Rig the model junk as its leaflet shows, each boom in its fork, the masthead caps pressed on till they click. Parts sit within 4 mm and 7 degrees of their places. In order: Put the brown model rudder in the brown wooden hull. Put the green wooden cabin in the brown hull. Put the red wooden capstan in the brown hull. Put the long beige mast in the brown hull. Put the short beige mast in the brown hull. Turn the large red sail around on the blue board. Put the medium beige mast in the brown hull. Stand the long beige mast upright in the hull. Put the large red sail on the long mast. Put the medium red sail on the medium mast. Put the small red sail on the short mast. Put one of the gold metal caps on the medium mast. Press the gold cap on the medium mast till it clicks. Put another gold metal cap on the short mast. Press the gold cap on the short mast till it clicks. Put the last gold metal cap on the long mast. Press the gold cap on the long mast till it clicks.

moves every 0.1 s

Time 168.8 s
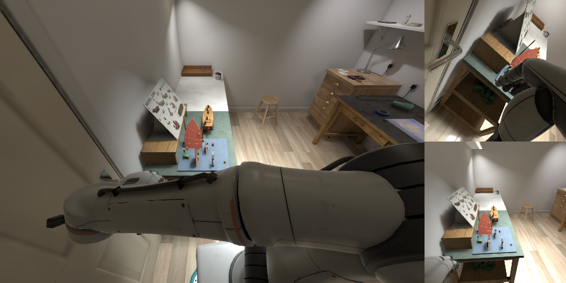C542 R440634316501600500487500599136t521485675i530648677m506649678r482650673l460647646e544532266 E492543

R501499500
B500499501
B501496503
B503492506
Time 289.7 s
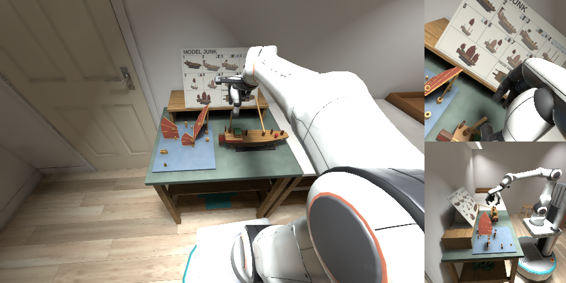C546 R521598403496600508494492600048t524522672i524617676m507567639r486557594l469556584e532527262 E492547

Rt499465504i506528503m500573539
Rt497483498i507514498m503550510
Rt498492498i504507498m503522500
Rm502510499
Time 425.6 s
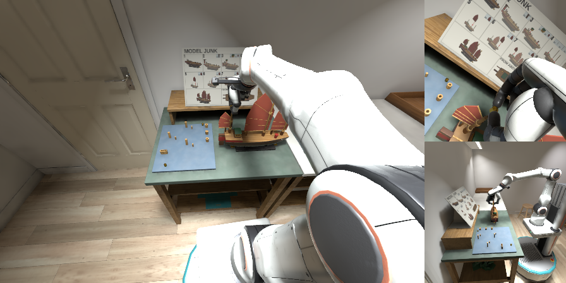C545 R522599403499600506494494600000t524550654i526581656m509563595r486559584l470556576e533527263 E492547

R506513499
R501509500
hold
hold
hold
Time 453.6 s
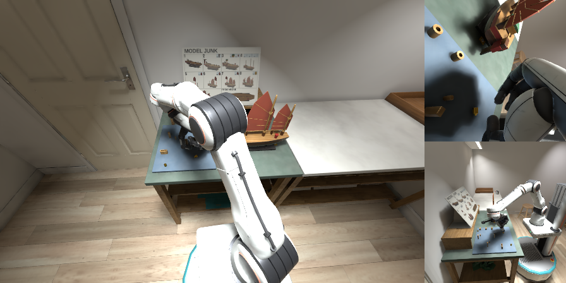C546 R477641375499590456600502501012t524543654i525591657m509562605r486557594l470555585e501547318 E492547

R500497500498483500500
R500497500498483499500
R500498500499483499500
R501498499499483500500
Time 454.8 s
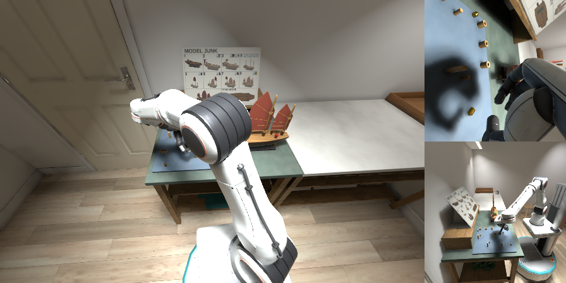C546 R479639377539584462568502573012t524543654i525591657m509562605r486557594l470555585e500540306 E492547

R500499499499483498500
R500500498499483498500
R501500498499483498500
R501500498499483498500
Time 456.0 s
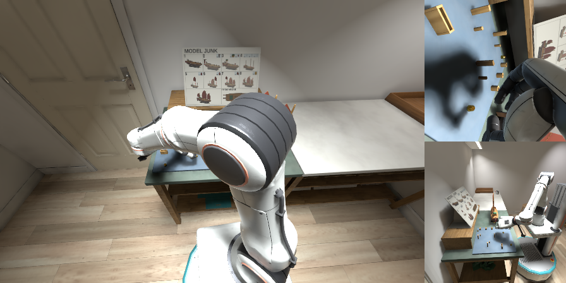C546 R480641377568574503494501600012t524543654i525591657m509562605r486557594l470555585e509532290 E492547

R502502498501483497500
R502502498501483497500
R502502498502483497500
R503502497502483497500
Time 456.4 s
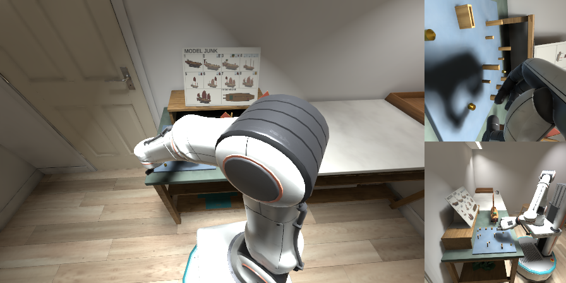C545 R480642377568569523468501595012t524543654i525591657m509562605r486557594l470555585e515529285 E492547

R503503497502483497500
R503503498502483497500
R504502498502483497500
R504502498502484498500
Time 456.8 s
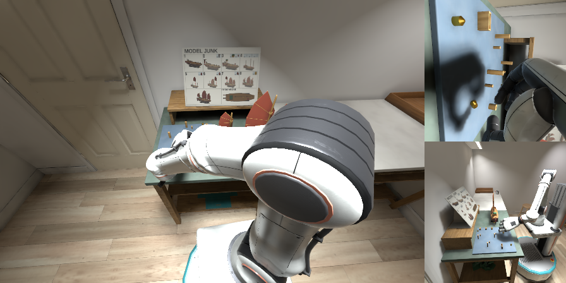C545 R481643378563565542445500583012t524543654i525591657m509562605r486557594l470555585e522527280 E492547

R503502499501490499500
hold
hold
hold
R500506499
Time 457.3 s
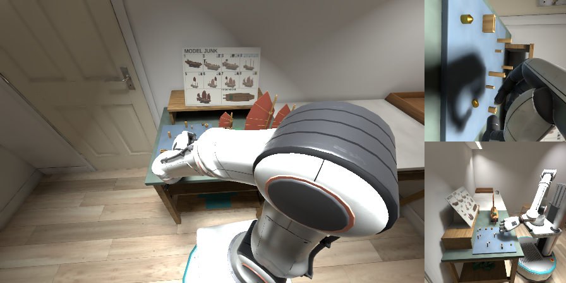C545 R481644378561564546440501580012t524543654i525591657m509562605r486557594l470555585e524527278 E492547

R500514499
R500519499
R500520500
R500517500
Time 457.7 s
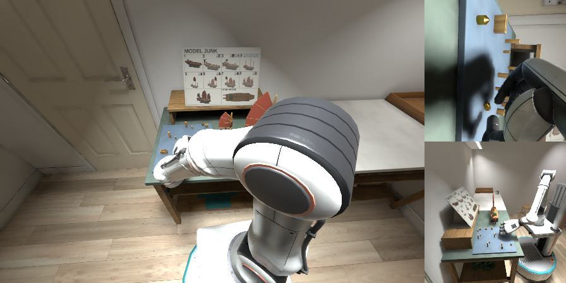C545 R481651377561565545440501580012t524543654i525591657m509562605r486557594l470555585e518528282 E492547

R501511499
R501505499
hold
hold
R501500501t502500501
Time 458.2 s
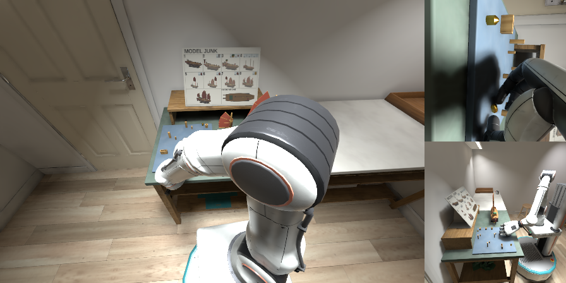C545 R480654377561565546440500580012t523543654i525591656m509562605r486557594l470555585e516529284 E492547

R500500501
R500500501
hold
hold
Rt501505500i500495500
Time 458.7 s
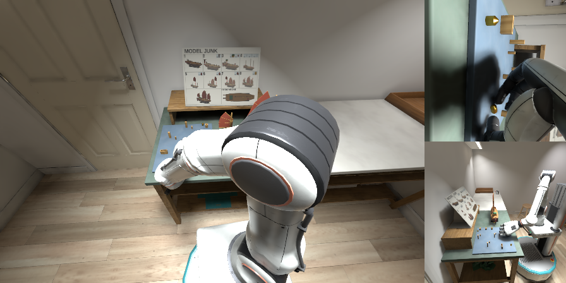C545 R480654378561565546440501580013t523542655i525591657m509562605r486557594l470555585e516529284 E492547

hold
Rt501505500i500495500
Rt501503500i501495500
Ri501495500
Rt501503500i501494500
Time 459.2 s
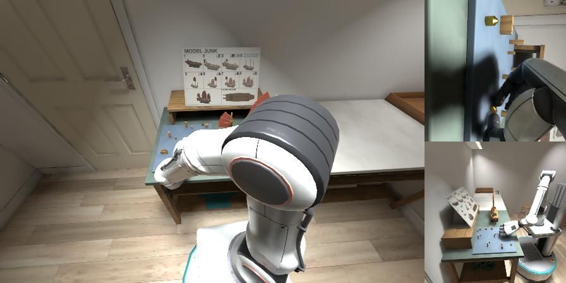C545 R480654378561565546440500580004t524548655i525585657m509562605r486557594l470555585e516529284 E492547

Rt501503500i501494500
R502501499500500499500t500504500i500494500
Rt500504500i500494500
R502501500t500499500i500499499
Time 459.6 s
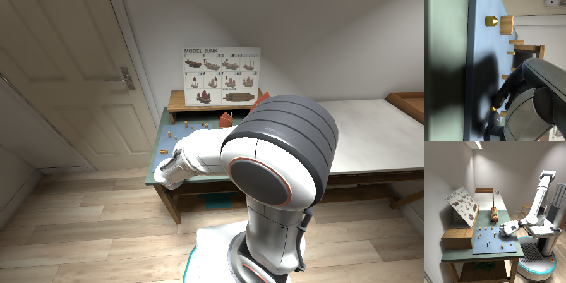C545 R480654378561564546440500580000t524551655i526581658m509562605r486557594l470555585e516529284 E492547

Rt501501499i501497498r500500499
Rt501503498i501495497m500500496r500501496l501501497
Rt501505497i501493497r500500496l501501496
Ri501494497m500500495r500500496
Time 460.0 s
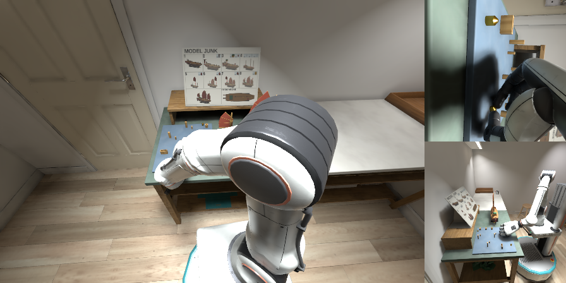C545 R480654378562564546440501580000t524551654i526579656m509562602r486558590l470556582e516529284 E492547

Rt501505498i501494498m500500495r500500496l501501496
Rr500500496
Rm500500496r500501496l501501497
Rm500500496r500501496l500501497
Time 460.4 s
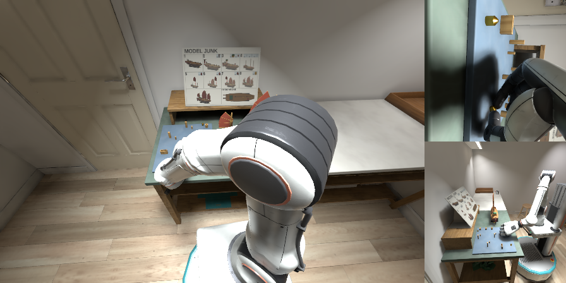C545 R480654378562564546440501580000t524551654i526579657m509562597r486558586l470557578e516529284 E492547

hold
R502499499m500500496r499501496l500501497
R502496499m500500496l500501497
R502492499
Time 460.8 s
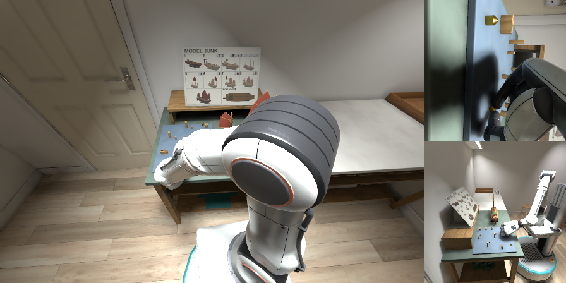C545 R480653378562564546440501580000t525551654i526578657m510562592r486559581l469559574e517529284 E492547

R501488500t500503499i500497499m500502498r500502498l500501498
R501486500t500502499i500499499m500501500r500502500l501500500
R501485500m500500502r500501502l501499502
R501489500m500499504l501499503
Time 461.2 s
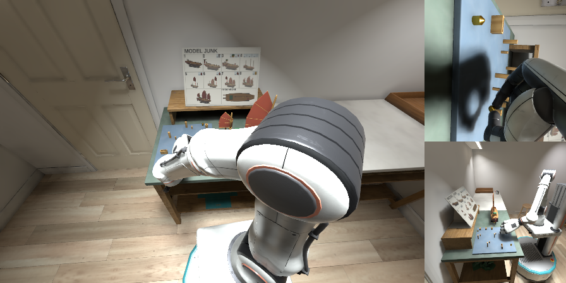C545 R480648378562564546440501580000t524551654i526578657m510563591r486560581l469559573e521527280 E492547

Rt500503499i500497499r500499502
hold
hold
R501499499
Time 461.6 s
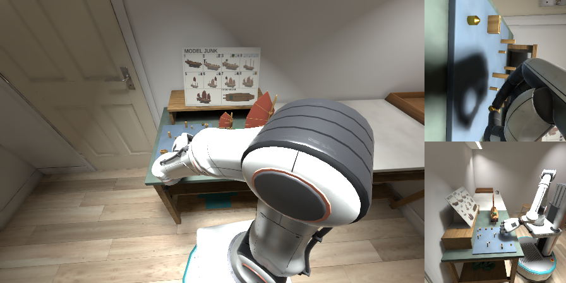C545 R480647378562564546440501580000t524552654i526578657m510562594r486559583l469558575e521527280 E492547

Rm500500501r500500501l501499500
hold
Rl501499500
Rl501499500
hold
Rl501499500
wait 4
R504490503499500502500
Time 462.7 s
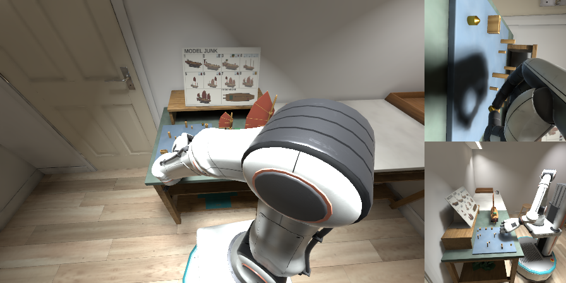C545 R480647378562564546440501580000t524552654i526578657m510562594r486559584l470556576e522527280 E492547

R508480506499501505500
R514467508498502507500
R518459510497503509500
R520452513496504510500
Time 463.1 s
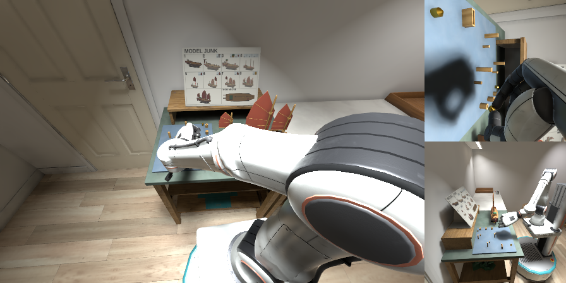C545 R485634381556571542442498582000t524552654i526578657m510562594r486559584l470556576e533526271 E492547

R521450513496504511500
R521449513496504511500
R521449513496504510500
R521450513496504510500
